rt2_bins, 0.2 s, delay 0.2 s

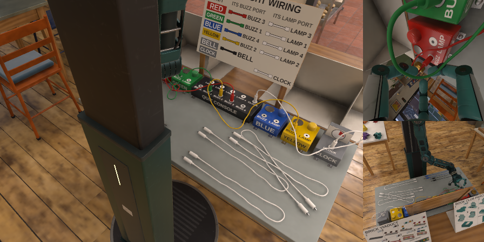R 398 331 101, 57 46 -68, -80 48 -35, 23, tips 0 -21 136, 16 9 137, -18 10 136. Base. Camera -417 -411 781, 57 43 -70, 60 -80 1

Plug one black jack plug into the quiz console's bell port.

0 108 120 120 106 139 138 214 128 128 128 128 128 128 128 128 128 128 128 128
